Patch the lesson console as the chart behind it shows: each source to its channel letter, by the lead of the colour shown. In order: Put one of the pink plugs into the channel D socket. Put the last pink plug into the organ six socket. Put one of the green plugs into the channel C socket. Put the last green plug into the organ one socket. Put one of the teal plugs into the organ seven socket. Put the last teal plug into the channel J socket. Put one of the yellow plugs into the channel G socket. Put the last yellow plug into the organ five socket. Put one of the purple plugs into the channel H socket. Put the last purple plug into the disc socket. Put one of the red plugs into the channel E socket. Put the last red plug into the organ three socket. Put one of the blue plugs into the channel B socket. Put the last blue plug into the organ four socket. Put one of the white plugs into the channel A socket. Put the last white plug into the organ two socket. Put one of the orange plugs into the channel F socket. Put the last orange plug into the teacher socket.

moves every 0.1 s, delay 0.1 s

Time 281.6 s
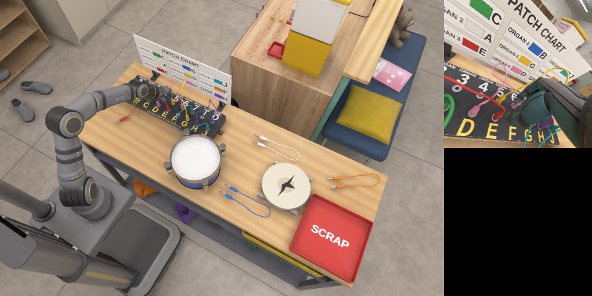C563 R434782455494600508581500559013t513521604i513557605m505536562e376703376

R492498493
R483495487
R472491479
R466487475
R464481474501497500500
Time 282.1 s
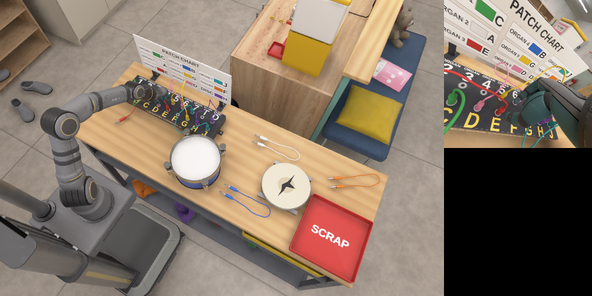C563 R430780452494600508581500559013t513521604i513557605m505536562e373700372

R466474477501494501500
R474464483502489502500
R481456489502484503500
R488447495503481504500
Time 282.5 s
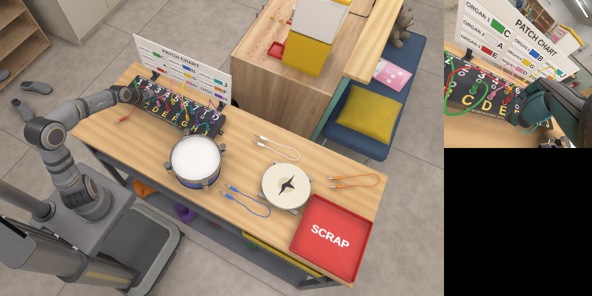C563 R418773445493599509577499563013t513521604i513557605m505536562e370693359

R492442499503478505500
R493440502503477505500
R491441505504476505500
R484449509504475505500
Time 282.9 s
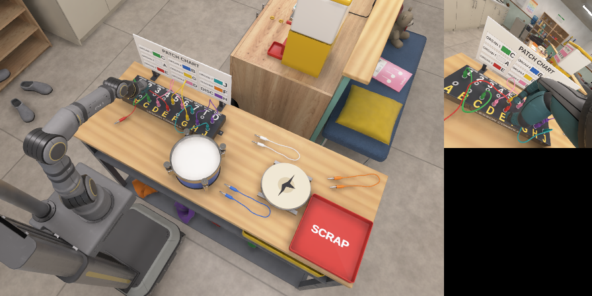C563 R415755443487599510562501579013t513521604i513557605m505536562e375690348

R476460512503475505500
R465474517503475506500
R457487521502476506500
R455500522502476506500
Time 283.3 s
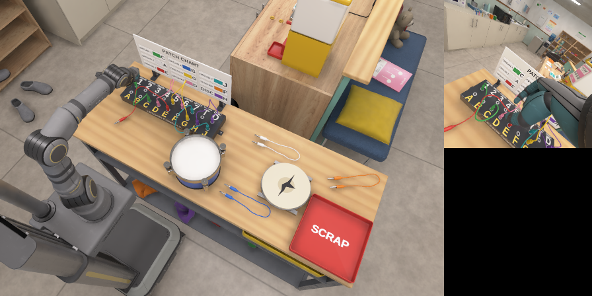C563 R407741447479597509538500593013t513521604i513557605m505536562e375690348

R458512520501476506500
R467526516501476506500
R477538512501476507500
R486549508501476507500
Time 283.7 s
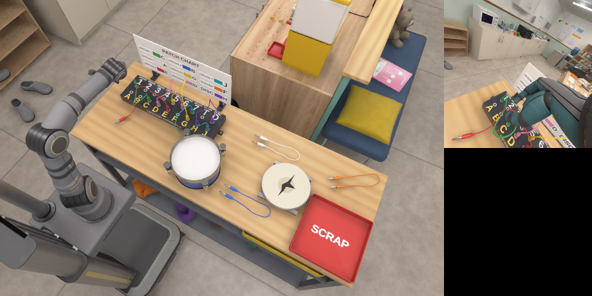C563 R393743453471596503512501599013t513521604i513557605m505536562e374692355

R493557505500476507500
R496561503500476506500e508521543
R498563503499476506500
R498563503499476506500
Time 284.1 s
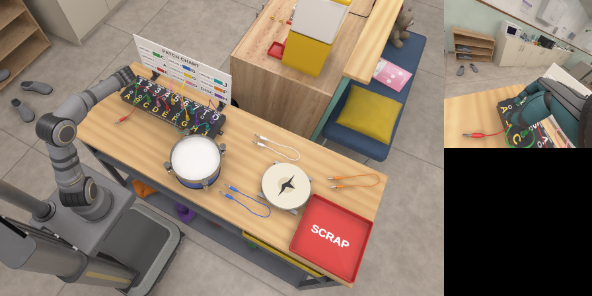C563 R389760455464593494485501599013t513521604i513557605m505536562e376697367

R497563503499476506500
R497563503499477506500
R497562502498478505500
R498558502498481504500
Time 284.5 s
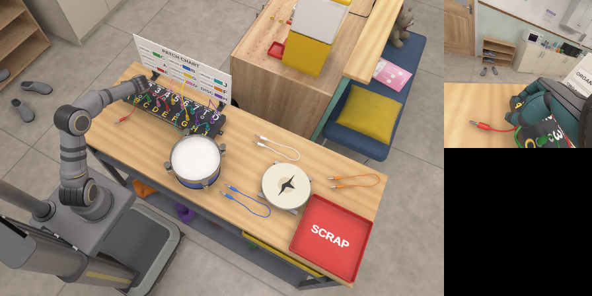C563 R388781456462591482459500591013t513521604i513557605m505536562e381708381

R498553501498485504500
R499543501499490503500e508534521
R499533500499494502500
R500520500500497500500
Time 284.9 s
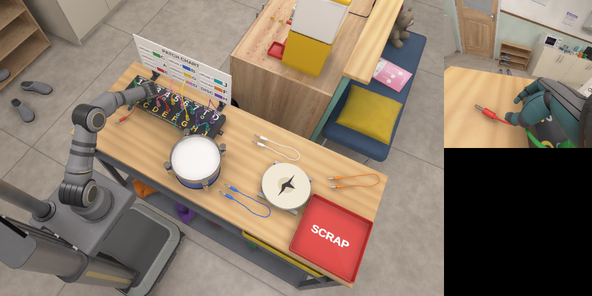C563 R387798456462588473442500582013t513521604i513557605m505536562e386721391

hold
hold
R501501499
hold
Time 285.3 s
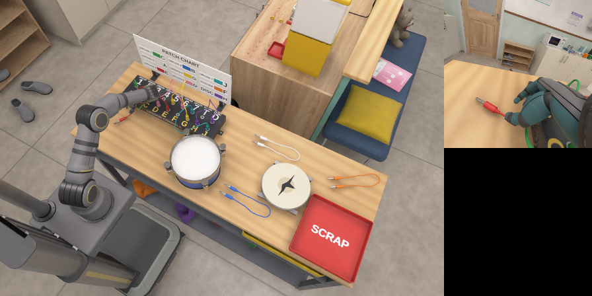C563 R387803456462588472440500580013t513521604i513557605m505536562e386724393

hold
hold
hold
R494501495502502498500
R487504489504504495500
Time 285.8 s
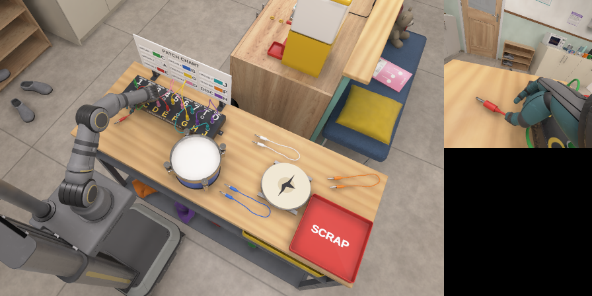C563 R387804456463588472440500580013t513521604i513557605m505536562e386724393

R481506483506506492500
R479509480506506491500
R483511482504505492500
R489514487503504495500
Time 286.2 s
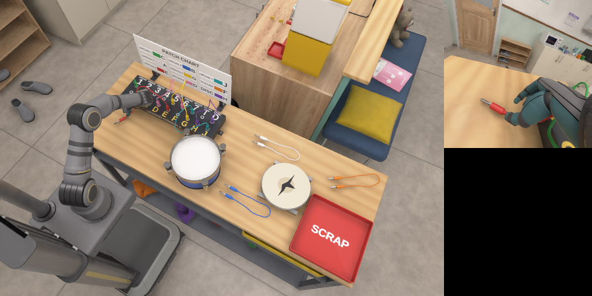C563 R382806452467592479445499583013t513521604i513557605m505536562e381717389

R494515493501502497500
R498514497
hold
hold
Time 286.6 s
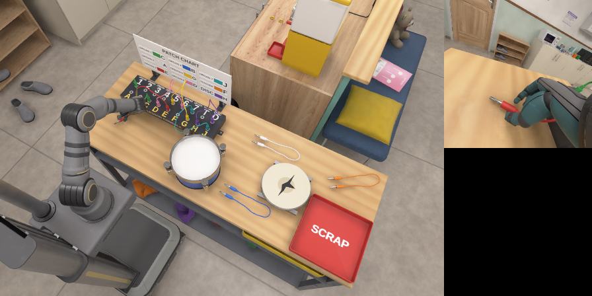C563 R379810449471594482447500585013t513521604i513557605m505536562e379714387

R501501500
hold
Rt499504500i500496500
hold
Rt500504500i500495500
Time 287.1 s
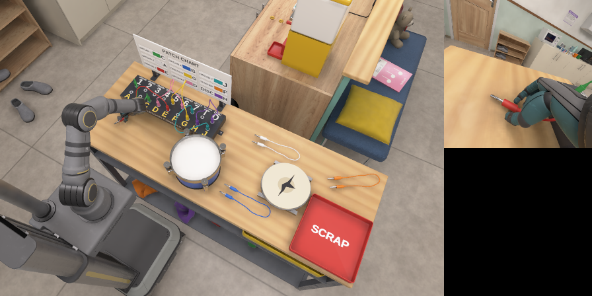C563 R379812449471594482447500585012t513522604i513556605m505536562e380715388

Rt500504500i500495500
Rt500504500i500495500
Rt500504500i501495500
Rt500503499i501496499
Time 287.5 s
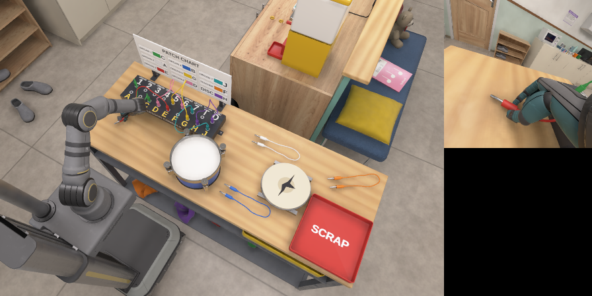C563 R379812449471594482447500585005t513526604i513551606m505536562e380715388

Rt501513495i502486494m500500498
Rt502523490i504478489m500500497
Rt503526489i505476488
Rm500500497
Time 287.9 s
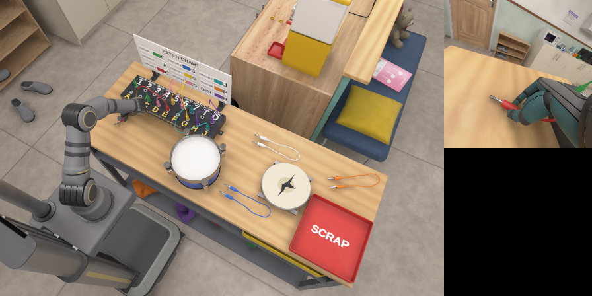C563 R379812449471594482447500585002t513528604i513548605m505537561e380715388

Rm500500497
hold
Rm500500497
hold
hold
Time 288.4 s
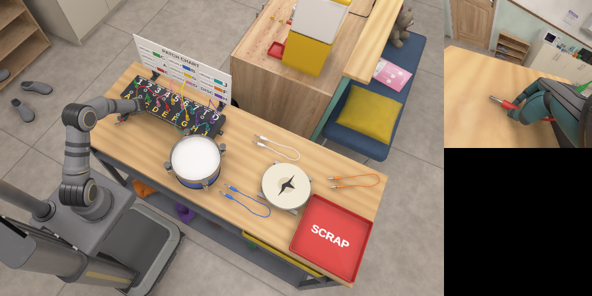C563 R379812449471594482447500585002t512528604i513548605m505537556e380715388

R500491500t504525489m500500498
R501481500501501499500
R501468500503503496500
R502458500504505493500m500501498
